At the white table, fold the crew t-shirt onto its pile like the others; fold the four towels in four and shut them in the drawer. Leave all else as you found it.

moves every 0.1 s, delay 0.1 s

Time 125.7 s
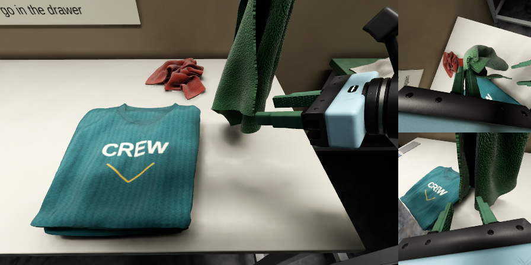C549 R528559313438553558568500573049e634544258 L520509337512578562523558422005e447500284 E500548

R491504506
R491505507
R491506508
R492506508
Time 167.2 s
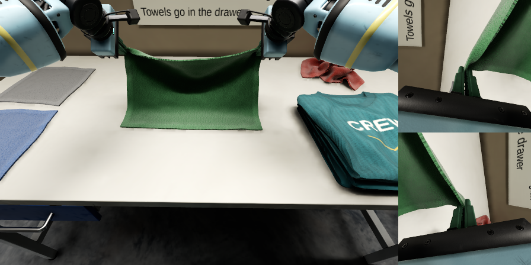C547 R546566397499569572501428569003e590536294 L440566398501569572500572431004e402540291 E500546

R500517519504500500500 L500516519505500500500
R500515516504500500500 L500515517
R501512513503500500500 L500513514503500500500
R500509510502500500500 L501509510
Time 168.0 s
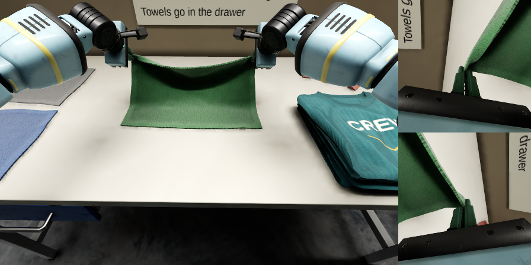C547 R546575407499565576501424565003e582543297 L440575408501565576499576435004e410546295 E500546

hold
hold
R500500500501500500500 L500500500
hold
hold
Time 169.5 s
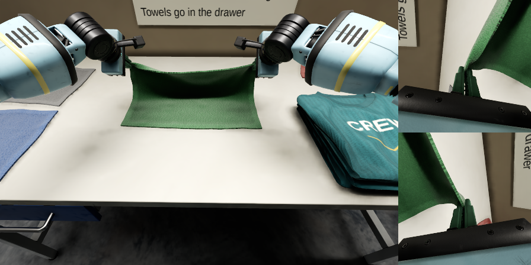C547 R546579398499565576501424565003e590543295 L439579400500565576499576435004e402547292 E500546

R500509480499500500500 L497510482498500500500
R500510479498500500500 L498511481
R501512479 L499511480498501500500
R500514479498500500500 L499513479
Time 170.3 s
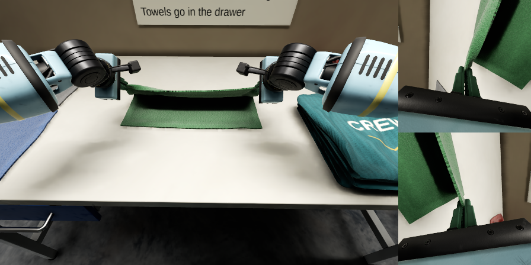C547 R546589380499569572501428569003e603545289 L438589382501569573499573431004e389550284 E500546

R500514482498500500500 L499514483498500500500
R500513484 L500513484498500500500
R501513485498500500500 L500513485498500500500
R500514486 L500514486
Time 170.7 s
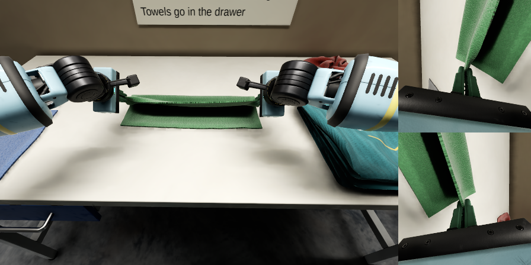C547 R546595372499571571501429571003e607547287 L438595375501571570499570429004e385552281 E500546

R499514486498500500500 L500514487498500500500
R500513487498500500500 L499513488498500500500
R501512488498500500500 L500512489498500500500
R500511489498500500500 L500511489498500500500
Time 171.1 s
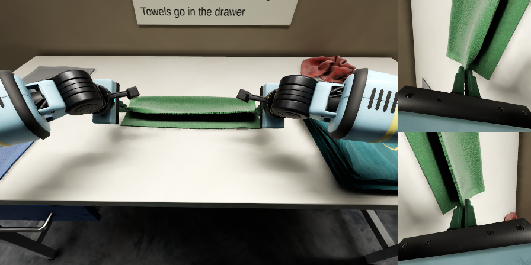C547 R546600366499573569501431573003e609550286 L438600369501573569499569427004e382555279 E500546

R500510490 L500510490
R500508492499500500500 L499508493499500500500
R500506494 L500506495
R500503497499500500500 L500503497499500500500
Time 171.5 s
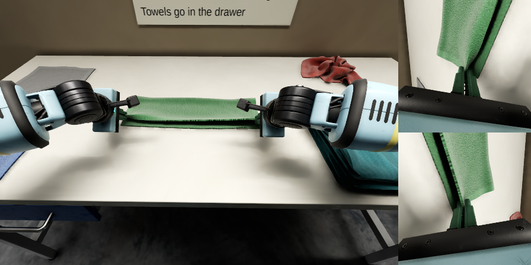C547 R546604362499574568501432574003e610552284 L438604366501574567499567426004e381557277 E500546

hold
hold
hold
R500499500500500500510 L500499500500500500510
R500498499500500499517 L500498499500500500516
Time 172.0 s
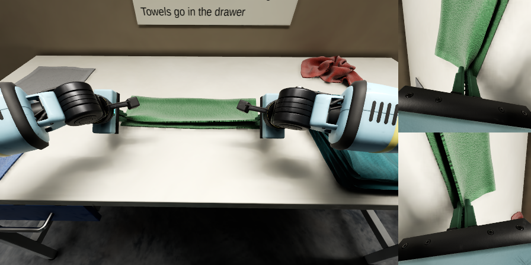C547 R546605362499574567501433574003e610552284 L438605365501574567499567426004e380557277 E500546

R500497498 L500497498
R500497497500501499504e500494500 L500497498500500500504
R502495495 L499495496
R503492493499500500503 L497492493499500500503
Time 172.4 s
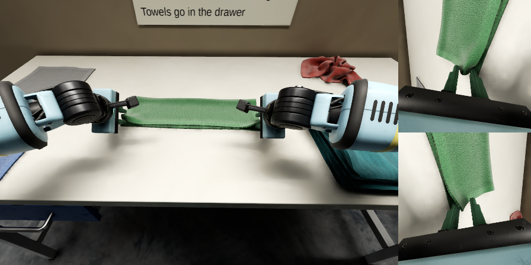C547 R546604361501574567501433574024e610551285 L438604365501574567499567426024e380557277 E500546

R505490490 L494489490
R507486489498500500503 L492487489498500500503
R508485489 L491486489
R509484491498500500500 L491484490498500500500
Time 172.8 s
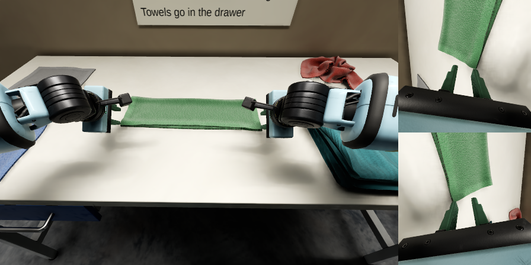C547 R549599356501576566501434575030e613549282 L435599360501576565499565424030e377554274 E500546

R509483493497500500500 L491483492497500500500
R509481495496500500504 L491481494496500500504
R508477497495500500500 L491480494495500500500e497485497
R509475497495500500500 L490478495495500500500
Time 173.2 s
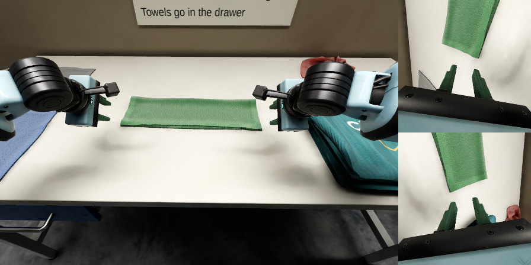C547 R553591354500578562501438578034e617545279 L431591357501579562499562421034e374551271 E500546

R510473498494500500500 L490476495494500501500
R510474498494500500504 L491477495494500501504
R509476498494500500500e501485497 L492479496495500500500e500495500
R508478498495500500500e500485498 L491482497495500500500e500491500
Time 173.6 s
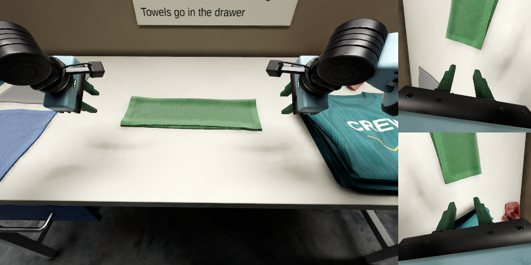C547 R557580352500583555501445583038e618539278 L427581354500583555499555417038e373545270 E500546

R506482499496500499500 L493485497495500500500e500488499
R504487499497500500500 L495487498497500500500
R502494500
R501498500500500500503 L499498500499500500503
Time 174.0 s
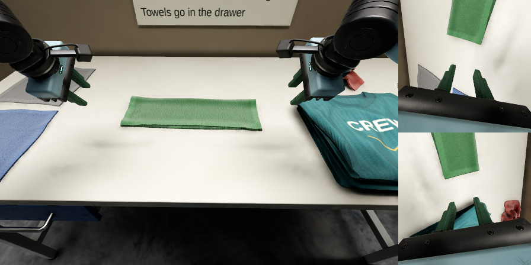C547 R559573352500587550501450586038e618534277 L424575353501586550499550414038e373541270 E500546

R500500500 L500500500
hold
hold
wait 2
B501498500
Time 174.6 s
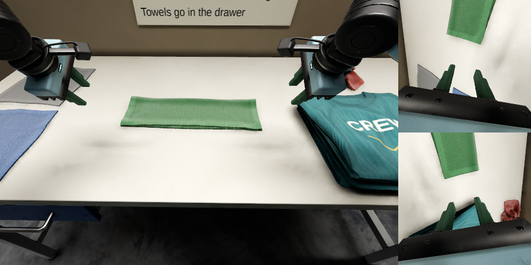C547 R559573352500586550501450586041e618534277 L424575353501587550499550413041e373541270 E500546

B502495500
B503492500
B504489500
B504487500
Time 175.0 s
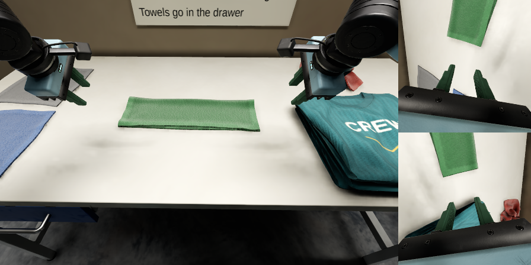C547 R559573352500586550501450586041e618534276 L424575353501587550499550413041e373541269 E500546

B505485499
B506483499
B507480500
B508478500
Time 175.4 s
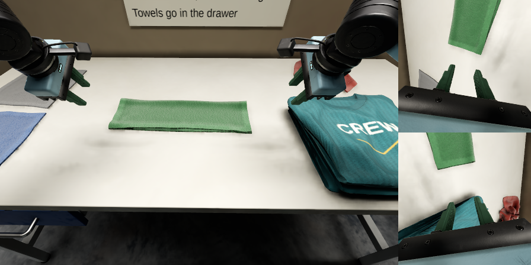C547 R559573352500586550501450586041e617534276 L424575353501587550499550413041e372541269 E500546

B509476499
B509474499
B510472499
B511469500
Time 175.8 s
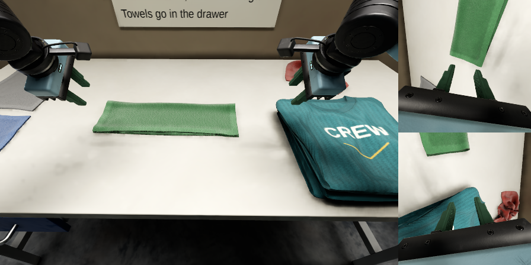C547 R559573352500586550501450586041e617534276 L424575353501587550499550413041e372541269 E500546

B511468500
B512467499
B512466499
B513464499
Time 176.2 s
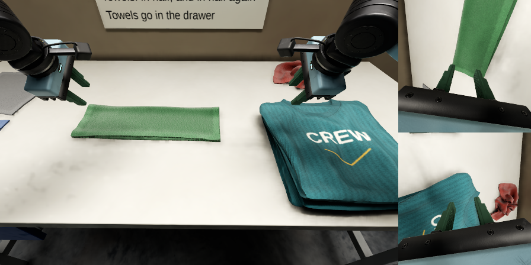C547 R559573352500586550501450586041e616534276 L424575353501587550499550413041e371541269 E500546

B513462499
B514462499
B514462499
B514461499
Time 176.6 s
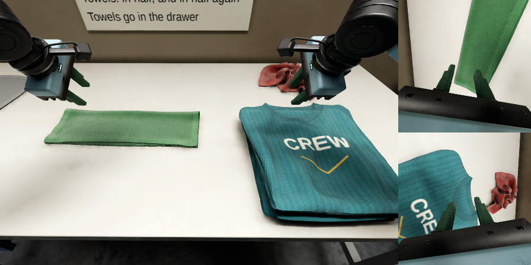C547 R559573352500586550501450586041e616534276 L424575353501587550499550413041e371541269 E500546

B514460499
B514459499
B514460499
B514461499
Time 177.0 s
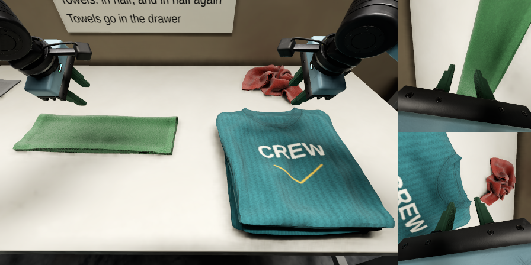C547 R559573352500586550501450586041e616534276 L424575353501587550499550413041e371541269 E500546

B515460499
B514460499
B514461499
B513462500
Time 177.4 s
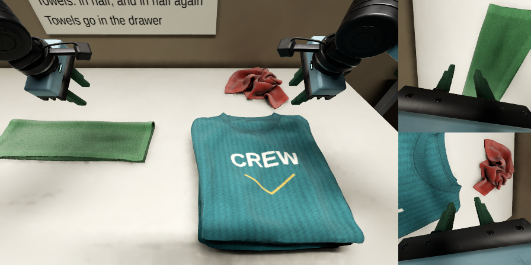C547 R559573352500586550501450586041e616534276 L424575353501587550499550413041e371541269 E500546

B513463500
B513464499
B513465499
B512466499
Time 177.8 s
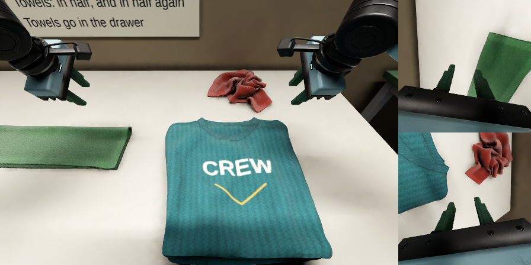C547 R559573352500586550501450586041e616534276 L424575353501587550499550413041e371541269 E500546

B511469499
B511470499
B510471500
B509473500
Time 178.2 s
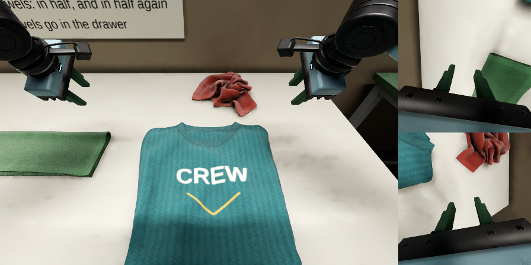C547 R559573352500586550501450586041e617534276 L424575353501587550499550413041e372541269 E500546

B509476499
B508478499
B507480500
B507482500
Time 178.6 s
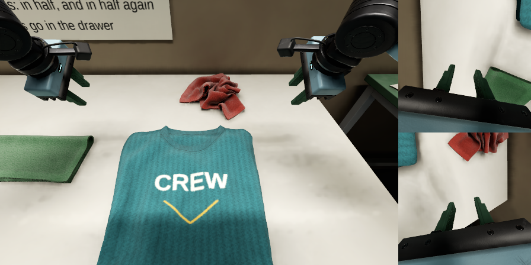C547 R559573352500586550501450586041e617534276 L424575353501587550499550413041e372541269 E500546

B506484499
B505487499
B503490500
B503492500
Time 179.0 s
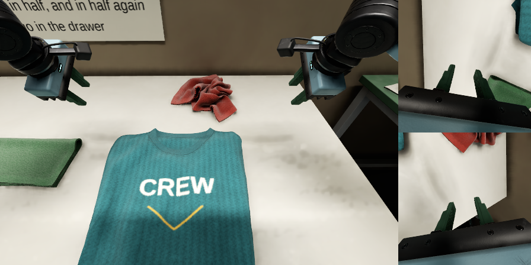C547 R559573352500586550501450586041e617534276 L424575353501587550499550413041e372541269 E500546

B502494500
hold
hold
hold
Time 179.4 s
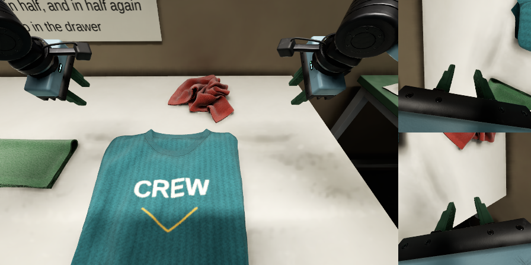C547 R559573352500586550501450586041e618534277 L424575353501587550499550413041e373541269 E500546

hold
hold
hold
hold
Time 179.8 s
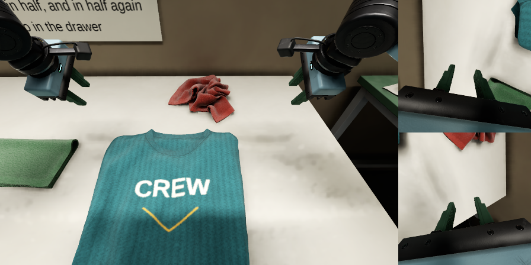C547 R559573352500586550501450586041e618534277 L424575353501587550499550413041e373541270 E500546

hold
R497502501499502501500 L504502502500497498500
R493503502498504502500 L508503505500494496500
R490505503496505503500 L511504508499491495500
R489506503496506503500 L513505509499489495500
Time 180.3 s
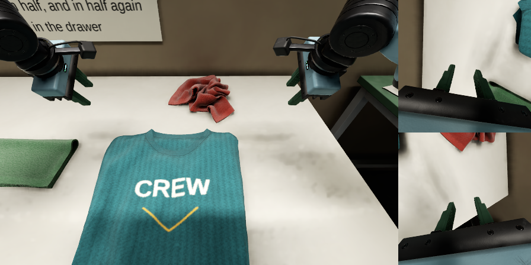C547 R557573352500587549505452587041e617534278 L427576355501587550506550413041e374541271 E500546

R488506503496507503500 L515506510500488494500
R486506503495507504500 L517506510500487493500
R485507504494508504500 L518507511499486492500
R485508505494509504500 L519508512499485491500
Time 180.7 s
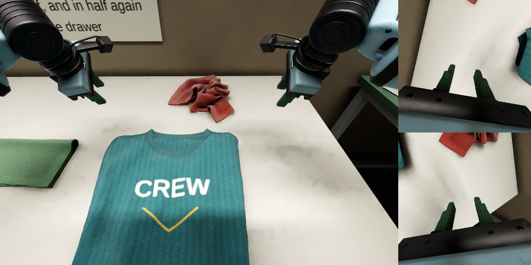C547 R552576354500591542517459589041e612535282 L433578359500587549527547416041e380542277 E500546

R484508505494509504500 L520508513500484491500
R483508505495510504497 L520507513500484492497
R483508504494510503497 L520507512499484492497e520500514
R484508504494509503500 L520507512500484491500
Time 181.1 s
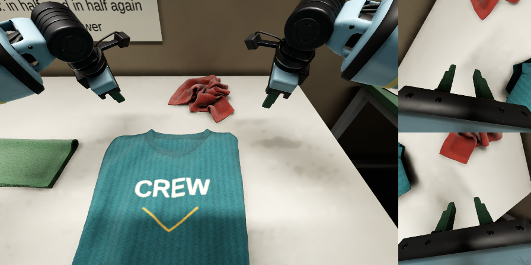C547 R544580356500594534532468589038e604536288 L442582365500588548552541425038e387545283 E500546

R484508505494509503500 L520508513500485491500
R483510504494510503500 L520509512499485492500
R483508505495510503500 L520507513499484492500
R483508505494510502500 L520507513500484491500
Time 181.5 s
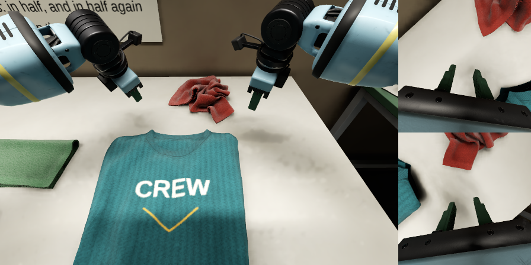C547 R537584358500597525546478586038e595538293 L451586370500588547573532440038e396547289 E500546

R483508504494510502500 L520508512500484491500
R483508504494510502500 L520508512500484492500
R484507505494510502500 L520507513500484492500
R484507505495510502500 L520507513500484492500
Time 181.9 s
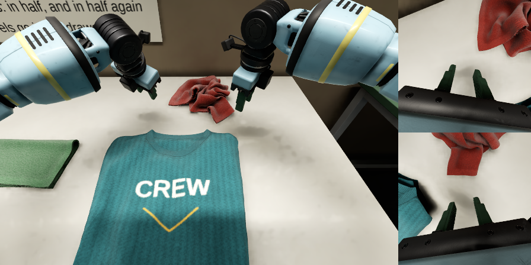C547 R530588360500599515560487579038e585540296 L459589376500588547589521460038e406549293 E500546

R484508504495510501500 L519507512499485492500
R485508504495509501500 L518507511500485492500
R486507504495509501500 L517506511500486493500
R487506504495508500500 L516506510500488494500e522499505
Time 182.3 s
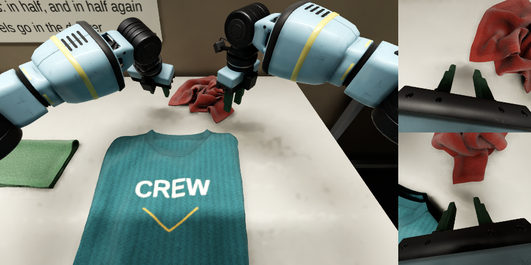C547 R523591362500600508571495571038e573542299 L467593381500589546598510482038e417552297 E500546

R488506503496507500500e478500501 L514505509500489495500
R490505503497506500500 L511504508500490495500
R493502503498505500500 L510502506500492496500
R494503501498503500500 L507503504500495497500
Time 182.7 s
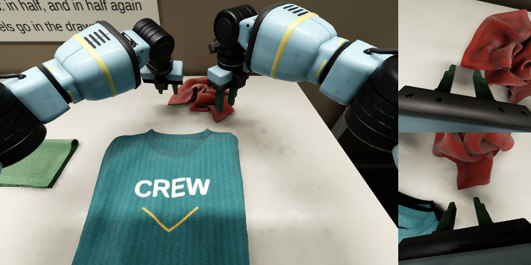C547 R519592363500600501578499563038e563542299 L473594385500589545600502497038e426551298 E500546

R497502500499502500500 L504502502
L501500501500499500500
hold
L500500500
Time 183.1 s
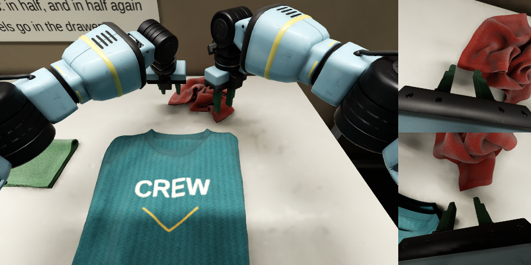C547 R518593363500600500579500561038e560543299 L475594386499589545600500501038e430551299 E500546

R500500501
R499503503500499500500 L499503502
R498506504500497500500 L500506504
R497509506500496500500 L500508506
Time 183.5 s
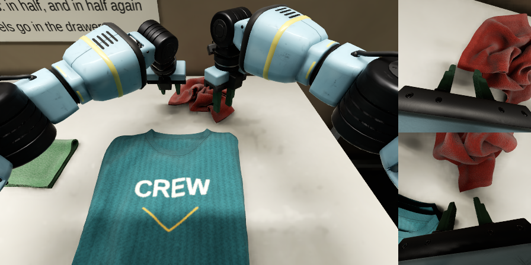C547 R517594364500600500579500562038e559543300 L474595386499589545600500501038e430552299 E500546

R497511507500496500500 L499510506
R497513507500496500500 L499511507
R498513506500496500500 L499512507
R498512505500496500500 L500511506
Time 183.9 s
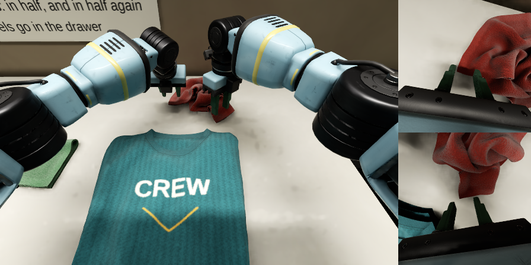C547 R516599367500600500575500567038e553546299 L474600389499589545600500501038e433553299 E500546

R499512503 L499510505
R499512502 L500510503
R500512501 L500510502
R500513500 L500510502
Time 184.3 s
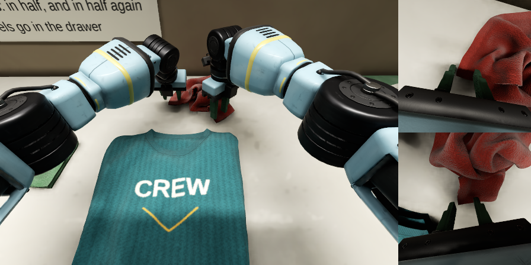C547 R515604368500600500573500569038e548549299 L474604391499589545600500501038e437555299 E500546

R501512500 L500510502
R500510500 L501508501
R499507500 L500506501
R499505500
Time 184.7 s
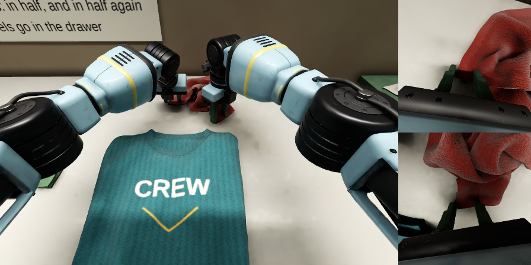C547 R516608368500600500573500569038e548551299 L474608392499589545600500501038e438557299 E500546

L500504501500500500500
hold
hold
R500504500500499501492 L500503500500500500492
L499503500500500500494
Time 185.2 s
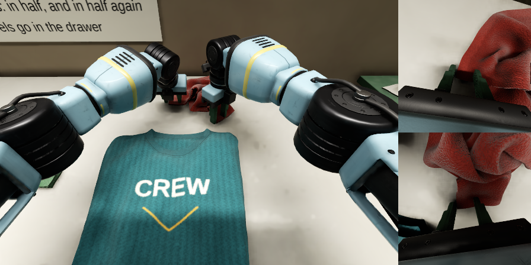C547 R516609369501600500573499569038e547551299 L474608392500589546600500501038e438558299 E500546

hold
hold
R499505499499500500495 L499504500499500501493
hold
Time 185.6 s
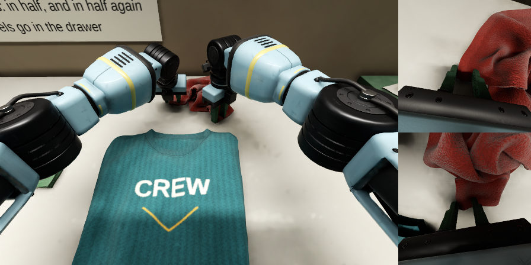C547 R516608369500600501572499569030e549551299 L474608392500589546600499501032e437558299 E500546

L498503501499500500490
R498504499
L499504500500499501510
hold
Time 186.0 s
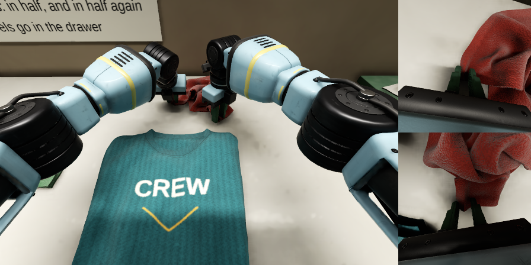C547 R516608369500600501572499569025e549551299 L474608392501589546600499501017e438558299 E500546

hold
hold
R499504499499500501495 L500503500499500500493
hold
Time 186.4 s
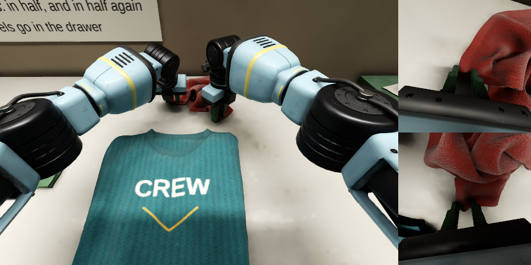C547 R516608369500600501572499569025e548551299 L474608392499589546600500502027e438558299 E500546

hold
R499504499499500500500
R499504499499500500494 L498504500499500501495
hold
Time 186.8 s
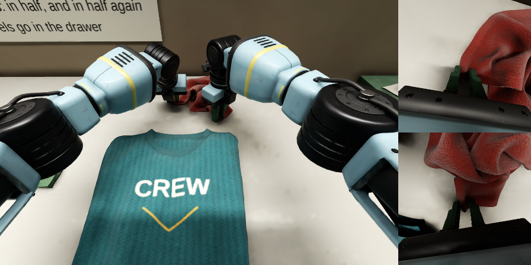C547 R516608369500600501572499569020e549551299 L474608392500589546600499501020e438558299 E500546

hold
R499504499499500500495 L499503500500500500495
L498503500
hold
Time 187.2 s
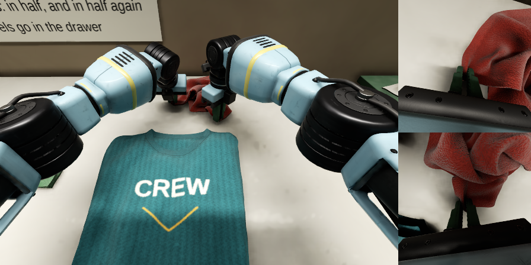C547 R515608369500600501572499569010e548551299 L474608392500589546600500501010e438558299 E500546

hold
R499504498499500501497 L499504500499500501497
L498504500499500500497
hold
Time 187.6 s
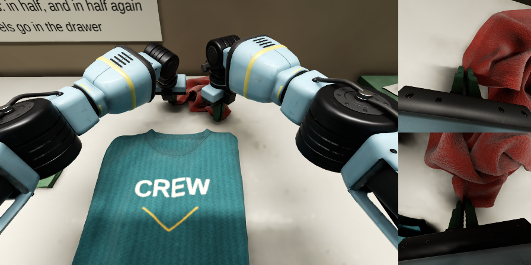C547 R515608368500600501572499569006e549551299 L474608392500589546600500501006e438558299 E500546

hold
hold
hold
hold
R499504499
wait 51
R501499500501498500500 L497498499
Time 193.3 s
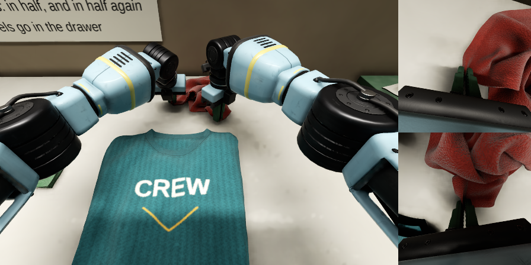C547 R515608368500600501572500569006e549551299 L474608392500589546600499501006e437558299 E500546

R502493500502496500500 L496492497
R504486501503495500500 L496486497
R505481501504495500500 L496482496
R507478502505494500500e520484502 L495479495
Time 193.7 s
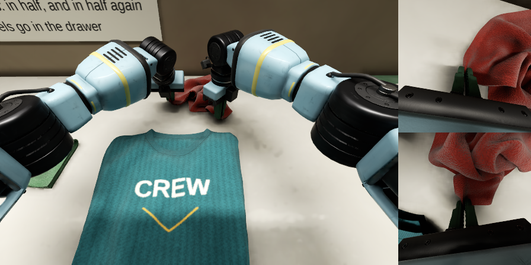C547 R516604368500600504568497573006e554550299 L472604390500589545600499501005e434557299 E500546

R507477502506493500500 L494477494
R507474503506493499500 L494476494e486484500
R507474503506493499500 L494475494e488484500
R507473503506492499500 L494474494
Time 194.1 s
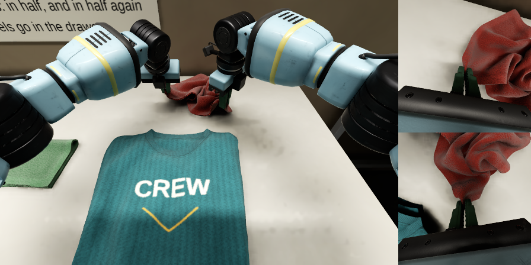C547 R519594369500599513561489579006e563543300 L470594388500589546600500501005e428552299 E500546

R508473503506492499500 L494474494
R507474502506493499500 L494474494
R506475502506493499500 L494475494
R507475502506492498500 L494476494500500501500
